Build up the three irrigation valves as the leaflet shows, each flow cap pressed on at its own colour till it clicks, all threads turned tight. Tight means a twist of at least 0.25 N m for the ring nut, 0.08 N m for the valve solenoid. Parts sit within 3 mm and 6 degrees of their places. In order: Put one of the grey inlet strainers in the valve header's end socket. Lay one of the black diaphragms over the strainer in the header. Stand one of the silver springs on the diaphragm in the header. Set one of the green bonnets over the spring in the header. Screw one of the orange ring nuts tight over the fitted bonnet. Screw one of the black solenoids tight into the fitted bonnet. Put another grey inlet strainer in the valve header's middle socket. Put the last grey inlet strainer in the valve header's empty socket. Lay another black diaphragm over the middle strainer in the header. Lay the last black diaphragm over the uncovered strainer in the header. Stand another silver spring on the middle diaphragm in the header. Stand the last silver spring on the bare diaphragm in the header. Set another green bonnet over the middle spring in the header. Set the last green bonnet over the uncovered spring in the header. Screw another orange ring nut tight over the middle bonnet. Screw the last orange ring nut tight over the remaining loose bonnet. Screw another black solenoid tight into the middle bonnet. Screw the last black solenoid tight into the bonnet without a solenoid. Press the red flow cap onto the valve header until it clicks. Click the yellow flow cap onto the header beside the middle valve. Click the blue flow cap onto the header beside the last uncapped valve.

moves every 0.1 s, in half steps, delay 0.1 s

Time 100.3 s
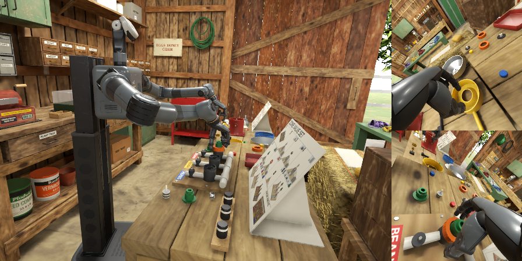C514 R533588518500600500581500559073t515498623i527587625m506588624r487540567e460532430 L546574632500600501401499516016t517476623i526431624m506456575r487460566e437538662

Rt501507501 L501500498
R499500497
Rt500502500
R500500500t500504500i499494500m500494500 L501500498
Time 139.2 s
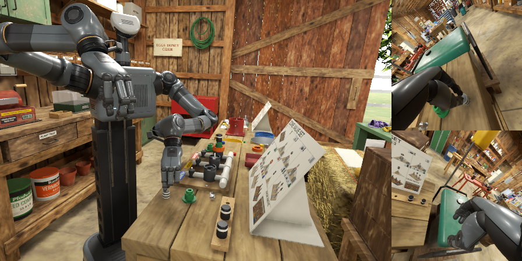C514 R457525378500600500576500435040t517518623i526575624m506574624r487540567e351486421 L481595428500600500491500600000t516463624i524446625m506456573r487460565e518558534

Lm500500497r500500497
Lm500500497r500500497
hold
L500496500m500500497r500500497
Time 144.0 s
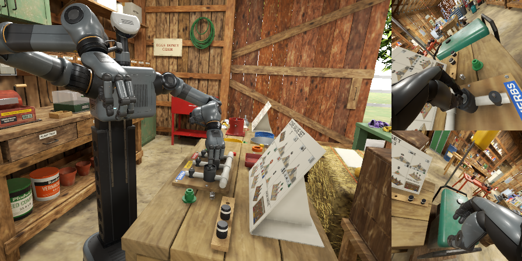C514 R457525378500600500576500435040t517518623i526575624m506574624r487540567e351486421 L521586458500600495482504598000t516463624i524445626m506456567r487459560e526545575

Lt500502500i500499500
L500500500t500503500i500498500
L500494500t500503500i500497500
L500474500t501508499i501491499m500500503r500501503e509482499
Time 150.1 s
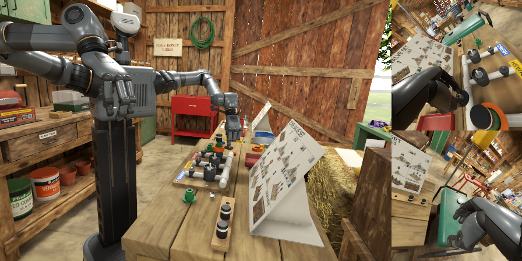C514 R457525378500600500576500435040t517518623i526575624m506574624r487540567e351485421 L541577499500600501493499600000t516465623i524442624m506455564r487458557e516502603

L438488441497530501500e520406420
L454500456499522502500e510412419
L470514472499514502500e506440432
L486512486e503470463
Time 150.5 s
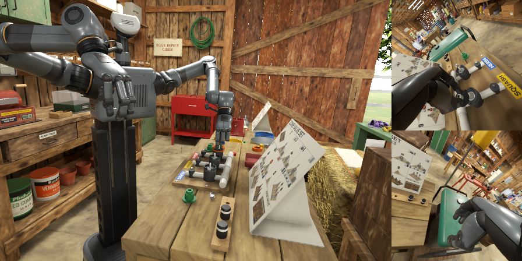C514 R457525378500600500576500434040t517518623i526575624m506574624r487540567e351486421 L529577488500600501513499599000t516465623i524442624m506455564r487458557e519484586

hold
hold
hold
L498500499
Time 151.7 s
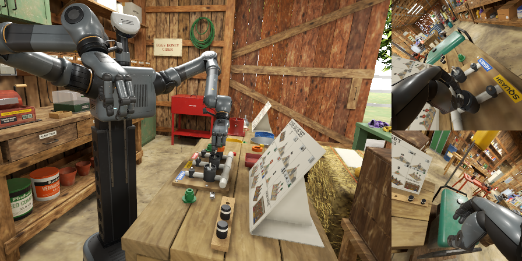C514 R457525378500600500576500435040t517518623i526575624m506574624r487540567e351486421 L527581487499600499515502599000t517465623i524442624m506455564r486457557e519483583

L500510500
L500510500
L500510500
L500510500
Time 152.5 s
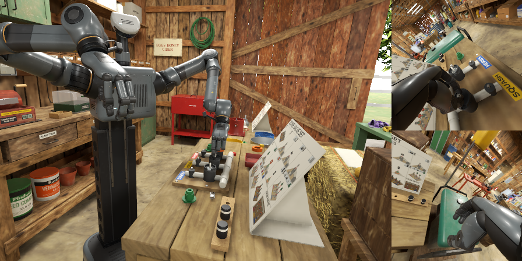C514 R457525378500600500576500435040t517518623i526575624m506574624r487540567e351486421 L527586487499600498515502599000t517465623i524442624m506455564r486457557e520481579

hold
Lt502490497i499509497
Lt502491497
Lt501495499i500504499
L500504500t500501500i500499500
hold
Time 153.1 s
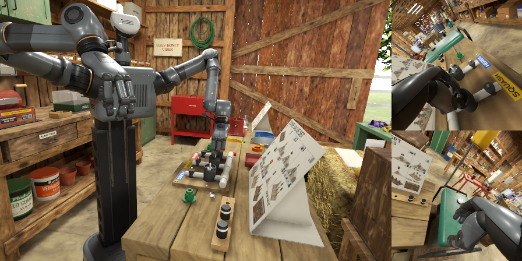C514 R457525379500600500576500435040t517518623i526575624m506574624r487540567e351486421 L527586487499600498515502599001t517466623i525441625m506455564r486457557e520481579

L500502500t500502500i500498500
L501500503t500502500i500498500
L501498503t500504500i500496500
L500484500t501511500i501491500m500501505r500502504
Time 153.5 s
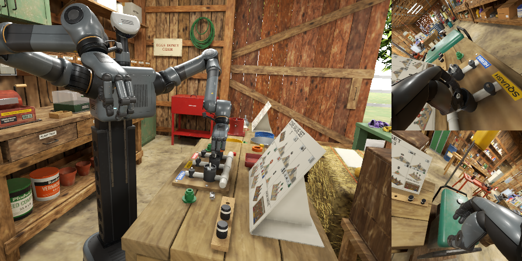C514 R457525378500600500576500435040t517518623i526575624m506574624r487540567e351486421 L527586487499600498515502599004t517468623i525439625m506455564r486457557e520481579

L501464498m500500506r500502506
L513448511500496500500t500506500m500500506r500502507
L528442527500490500500m500500506r500501506
L546456544499484502500i500499500m500500505e480628614
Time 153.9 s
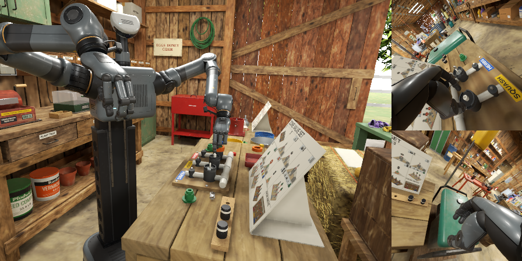C514 R456525378500600500576500435040t517518623i526575624m506574624r487540567e351486421 L530575490500600498511502599017t517477623i526431625m506456571r487460564e518492595

L564480559501478503500r500500503e470616587
L577502570502474501500m500500502e462576563
L578514571503472499500
L575520568503472499500
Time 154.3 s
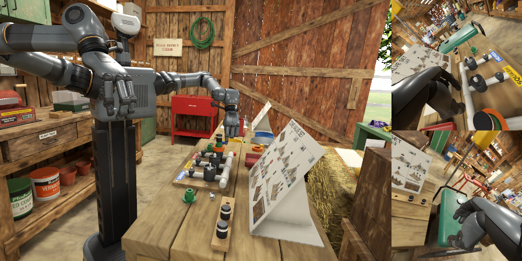C514 R457525378500600500576500435040t517518623i526575624m506574624r487540567e351487421 L545574505499600498492502600017t517477623i526431625m506456574r487460567e510512611

L575520570503472499500
L578520573503474499500
L578520571503474499500e481510517
L577520568502474501500e488502510
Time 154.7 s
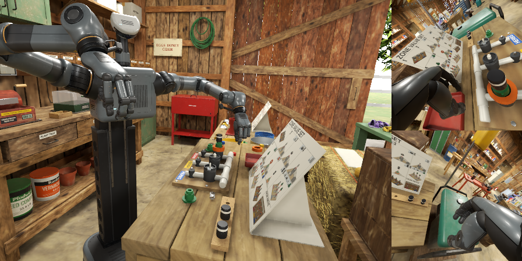C514 R457525379500600500576500435040t517518623i526575624m506574624r487540567e351486421 L562579520499600498472501596017t517477623i526431625m506456575r487460567e505518615

L577520568502472501500
L577520570501472498500
L575518570501474498500
L575520570503474499500e503502497
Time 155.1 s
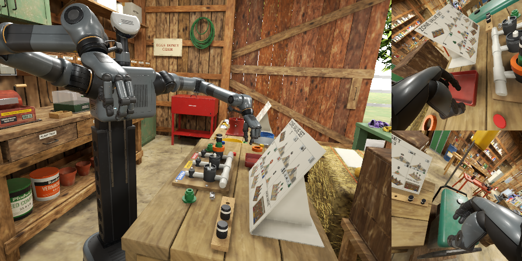C514 R457525378500600500576500435040t517518623i526575624m506574624r487540567e351486421 L581583537499600498450501587017t517477623i526431625m506456575r487460567e503520617

L577520568503474499500e509496493
L577518568503474499500e512500490
L577518570501472498500e512502490
L575518570501472498500e519502483
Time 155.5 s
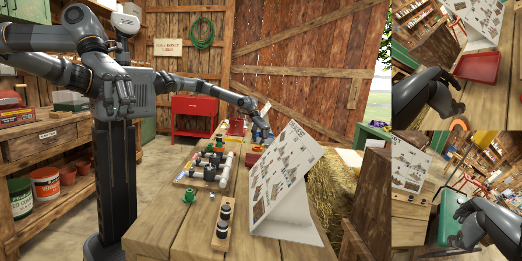C514 R457525378500600500576500435040t517518623i526575624m506574624r487540567e351486421 L596587551499600499435500576017t517477623i526431625m506456575r487460567e506520614

L575518570503474499500e523506478
L577518568503474499500e527512474
L577518568501472498500e525520471
L577516568501474496500e527524465
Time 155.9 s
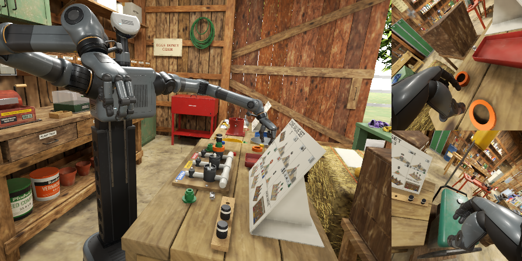C514 R457525378500600500576500435040t517518623i526575624m506574624r487540567e351486421 L613592567499600499421500562017t517477623i526431625m506456575r487460567e512523608

L575518568503474497500
L561522556503478499500
L540528536501486498500
L521526518
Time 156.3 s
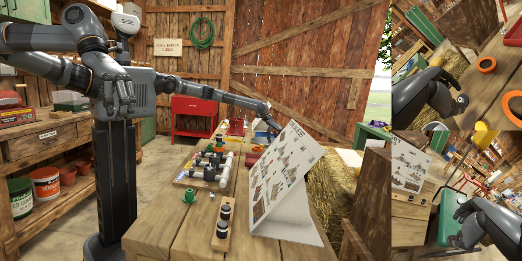C514 R457525378500600500576500435040t517518623i526575624m506574624r487540567e351486421 L626597579499600499413500549017t517477623i526431625m506456575r487460567e519531599

L509512505503498499500
hold
hold
hold
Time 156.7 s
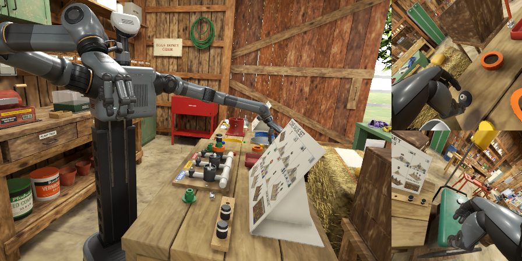C514 R457525378500600500576500435040t517518623i526575624m506574624r487540567e351486421 L627599579500600500412500548017t517477623i526431625m506456575r487460567e520532597

L499508497t500496500i500504500
L499514496501500498500
L501516496t500496500
L500512500t500496500i500504500
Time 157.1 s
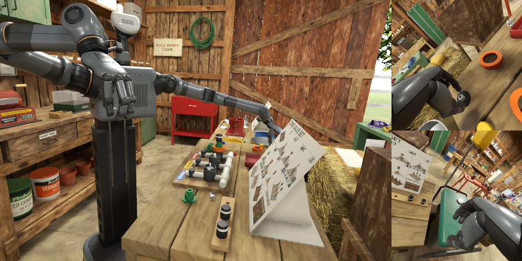C514 R457525378500600500576500435040t517518623i526575624m506574624r487540567e351486421 L627601579500600501412500548012t517473623i525434625m506456575r487460567e520534597

L500506500i500504500
Lt500497500i500504500
Lt500497500i500504500
Lt500496500i500504500
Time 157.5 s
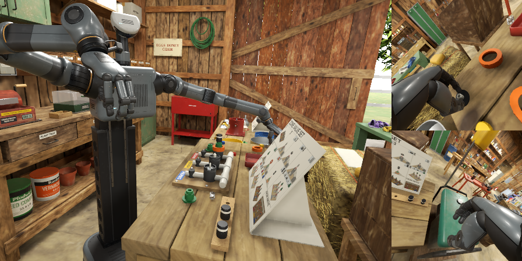C514 R457525378500600500576500435040t517518623i526575624m506574624r487540567e351486421 L627602579500600500412500548005t517469623i525439625m506456575r487460567e520534596

Lt500496500i500504500
Lt500496500i500504500
Lt500501500i500501500
Lt501497499i500504499r500500499
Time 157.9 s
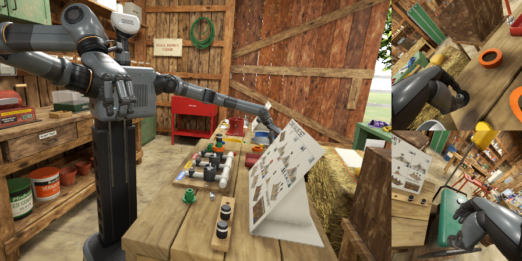C514 R457525378500600500576500435040t517518623i526575624m506574624r487540567e351486421 L627602579500600500412500548002t517467624i525442625m506456575r487460567e520534596

Lt501493498i500507497m500500497r500500497
Lt501490497i499509496
L498496499m500500497r500500497
L494480494t501490497i499508497m500500497r500500497
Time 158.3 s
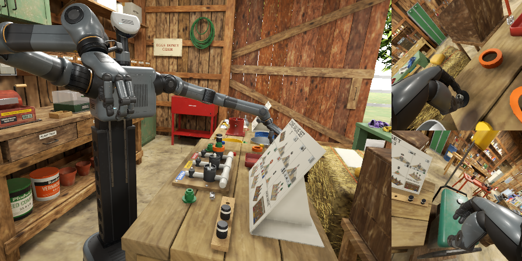C514 R457525378500600500576500435040t517518623i526575624m506574624r487540567e351486421 L627602579500600500412500548000t516466623i524443624m506456572r487460564e519534597

L485464482498502499500t502490497m500500497r500500497
L462466458498504499500m500500497r500500497
L438476435500506500500t504491498i499509497m500500497r500500497e471444551
L428482423499508502500e472436541
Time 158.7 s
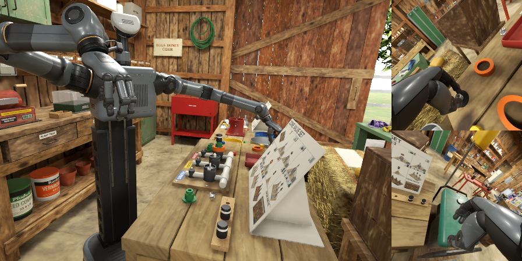C514 R457525379500600500576500435040t517518623i526575624m506574624r487540567e351486421 L619595570501600500413501550000t515465623i524443624m506456568r487460560e515525606

L426486418499508502500t504492498m500500497r500499497e479444529
L426488418499508502500
L427488420497506501500m500500497
L429486419497506501500m500499498r500499499
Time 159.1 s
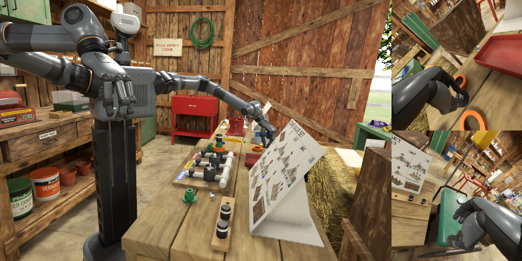C514 R457525378500600500576500435040t517518623i526575624m506574624r487540567e351486421 L603592552501600500416501554000t516465623i524443624m506456565r487459557e510515611

L427486420499508502500
L427486420499508502500
L429486421499506502500
L429486419499506502500e504498499
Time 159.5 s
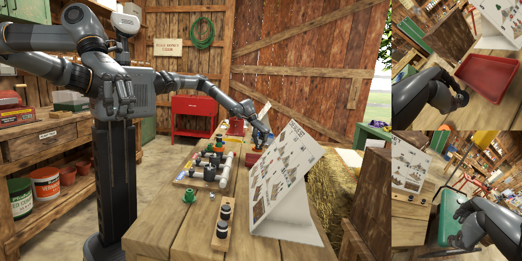C514 R457525378500600500576500435040t517518623i526575624m506574624r487540567e351486421 L587588534501600500419500559000t516465623i524443624m506455564r487458557e508516613

L429486421497508501500e507496492
L427486420499508502500e514494490
L427484420500508500500e519488483
L429484421500508500500e525484473
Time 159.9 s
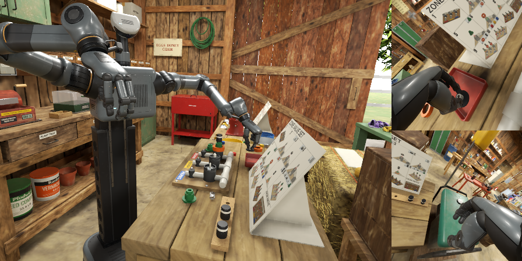C514 R457525379500600500576500435040t517518623i526575624m506574624r487540567e351485421 L569585514501600500423501564000t516465623i524443624m506455564r487458557e511514610

L429486421499506502500e530478464
L431484422499506502500e533468461
L434484425500506500500e532492465
L434486425498506499500e529544466
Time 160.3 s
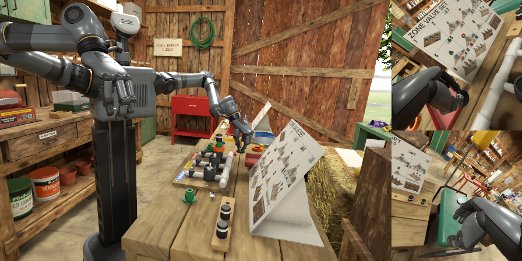C514 R457525378500600500576500435040t517518623i526575624m506574624r487540567e351486421 L554581497501600501426500567000t516465623i524443624m506455564r487458557e518510602

L431488422497508501500e529578462
L428484418497508501500
L428484418499508502500
L428484418500508500500
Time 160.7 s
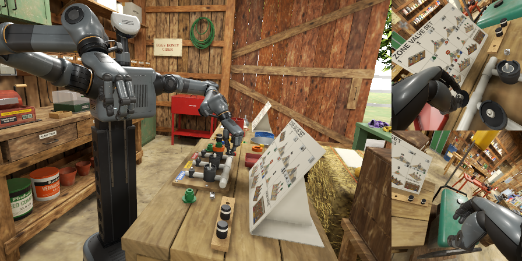C514 R457525379500600500576500435040t517518623i526575624m506574624r487540567e351486421 L540579481500600500429500570000t516465623i524443624m506455564r487458557e525528591

L428484418500508500500
L427484420500508500500t504491498r500499500
L432488424498506499500
L446502442498504499500e505530427
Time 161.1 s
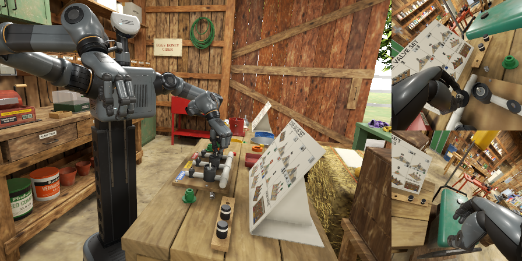C514 R457525378500600500576500435040t517518623i526575624m506574624r487540567e351486421 L523576462500600499433501574000t516466623i524443624m506455564r486457557e529542571

L465514462499504502500
L483514483
Lt503494498i499506498
Lt503497499i500504499m500500501r500501501
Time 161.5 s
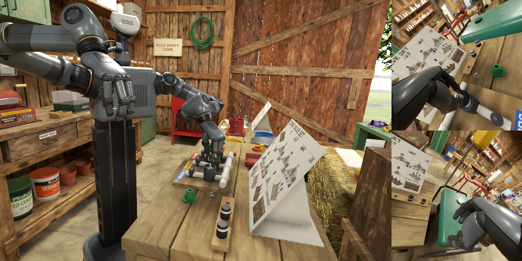C514 R457525378500600500576500435040t517518623i526575624m506574624r487540567e351486421 L519578458500600500434500575000t517466623i524443625m506455564r486457557e529545565

Lm500501502r500501502
Lm500501503
L503502499499500496500r500501502
L506506502498500493500
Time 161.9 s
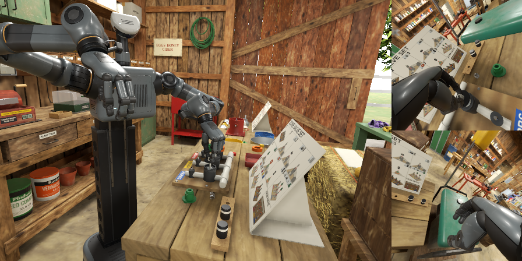C514 R457525378500600500576500435040t517518623i526575624m506574624r487540567e351486421 L520578459501600499434501575001t518467623i524442625m506456566r487458559e529545565

L504508501498500493500
L501510503t501495499
L500510500
L500510500i499505498
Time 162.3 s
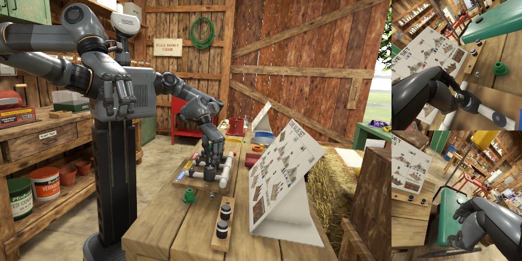C514 R457525378500600500576500435040t517518623i526575624m506574624r487540567e351486421 L520580459504600499434504575001t518467624i524442625m506456567r487459559e528546566

L500512500
L500512500t501494498i500506498r500499499
L499510502m500500499
L499510502
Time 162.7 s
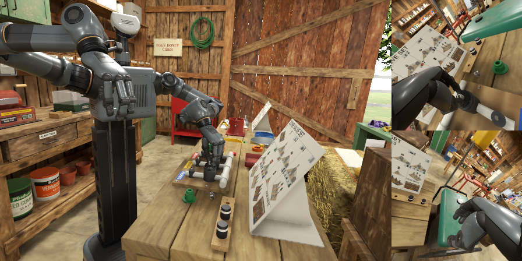C514 R457525378500600500576500435040t517518623i526575624m506574624r487540567e351486421 L520583459504600499434504575001t518466623i524442625m506456567r487458559e528547566

L502510501
L500510500i499507498r500500499
L500510500m500499499
L500510500
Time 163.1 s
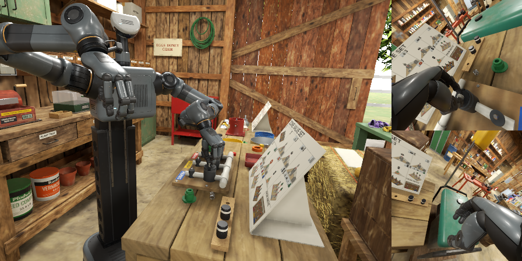C514 R457525378500600500576500435040t517518623i526575624m506574624r487540567e351486421 L521585459504600499434504575001t517466623i524443625m506456566r487458558e527547566

L500508500
Lt501493498
Lt501492498i499507497m500500499r500500499
Lt501491498i499508497
Lt502490497i499509496
Lm500500499e489518500
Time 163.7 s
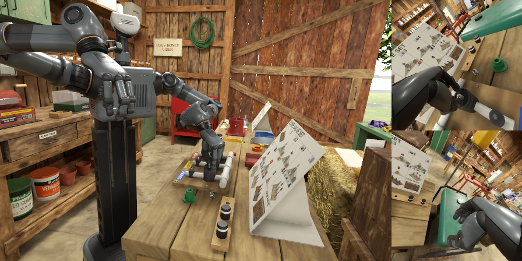C514 R457525378500600500576500435040t517518623i526575624m506574624r487540567e351486421 L521585459504600498434504575001t517466623i524443624m506455564r487458557e527548566

L498502499r500499500e473548499
Le461566496
Le455568494
Le450566492
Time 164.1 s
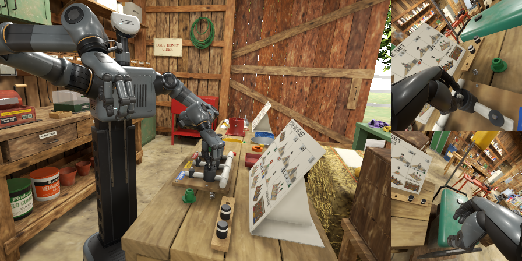C514 R457525378500600500576500435040t517518623i526575624m506574624r487540567e351486421 L520586459504600498434503575000t516466623i524443624m506455563r486457557e519560566

L498500499e445564488
Le442560485
Le438556482
L501500498t502493498i499507497e437550479
